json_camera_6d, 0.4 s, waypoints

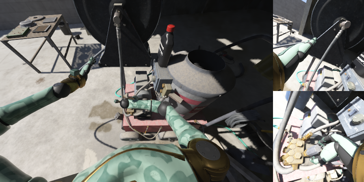R -20 98 694, 0 58 82, 55 -68 48, 40, tips 13 13 104, 18 66 105, 4 65 105. L -175 -111 469, 82 -18 54, 49 71 -50, 24, tips 47 -87 62, 22 -120 81, 3 -129 86. Head -14 54. Camera 1251, 0 -58 -82
{"right": {"position": [-0.020, 0.098, 0.694], "rotation": [-0.834, -0.450, 0.320, 0.552, -0.681, 0.481], "gripper": 0.040, "thumb": [0.013, 0.013, 0.104], "index": [0.018, 0.066, 0.105], "middle": [0.004, 0.065, 0.105]}, "left": {"position": [-0.175, -0.111, 0.469], "rotation": [0.296, -0.680, -0.671, 0.491, 0.710, -0.504], "gripper": 0.024, "thumb": [0.047, -0.087, 0.062], "index": [0.022, -0.120, 0.081], "middle": [0.003, -0.129, 0.086]}, "head": [-0.249, 0.950]}

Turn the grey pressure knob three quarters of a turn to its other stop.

{"right": {"position": [-0.019, 0.097, 0.695], "rotation": [-0.833, -0.450, 0.320, 0.553, -0.681, 0.481], "gripper": 0.040, "thumb": [0.013, 0.013, 0.104], "index": [0.018, 0.066, 0.105], "middle": [0.004, 0.066, 0.106]}, "left": {"position": [-0.175, -0.112, 0.469], "rotation": [0.298, -0.680, -0.670, 0.490, 0.711, -0.504], "gripper": 0.024, "thumb": [0.048, -0.087, 0.063], "index": [0.022, -0.120, 0.082], "middle": [0.004, -0.128, 0.087]}, "head": [-0.249, 0.950]}
